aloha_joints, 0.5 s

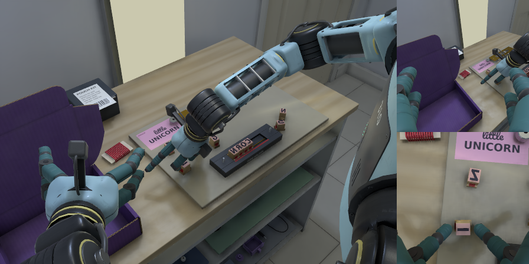R joints 55 35 -82 105 -145 84 -1, 485 -122 54, 39 -13 -91, -30 -95 0, 112, tips 19 -89 118, 19 89 118, -19 23 131, -19 -23 131. L joints -1 49 8 131 -91 55 -124, 466 166 319, 54 -77 -34, -83 -54 -12, 112, tips 19 66 131, 19 -66 131, -19 -66 131, -19 66 131. Torso joints 706. Base. Camera 172 415 720, 32 -65 -68, -89 -45 1
[-0.018, 0.858, 0.138, 2.285, -1.588, 0.961, -2.172, 1.00, 0.019, 0.066, 0.131, 0.019, -0.066, 0.131, -0.019, -0.066, 0.131, -0.019, 0.066, 0.131, 0.953, 0.604, -1.433, 1.827, -2.538, 1.472, -0.013, 1.00, 0.019, -0.089, 0.118, 0.019, 0.089, 0.118, -0.019, 0.023, 0.131, -0.019, -0.023, 0.131, 0.706, 0.000, 0.000, 0.000]

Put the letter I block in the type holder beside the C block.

[-0.018, 0.857, 0.138, 2.285, -1.588, 0.961, -2.173, 1.00, 0.019, 0.066, 0.131, 0.019, -0.066, 0.131, -0.019, -0.066, 0.131, -0.019, 0.066, 0.131, 0.941, 0.598, -1.442, 1.810, -2.553, 1.453, -0.009, 1.00, 0.019, -0.088, 0.118, 0.019, 0.088, 0.118, -0.019, 0.023, 0.131, -0.019, -0.023, 0.131, 0.706, 0.000, 0.000, 0.000]
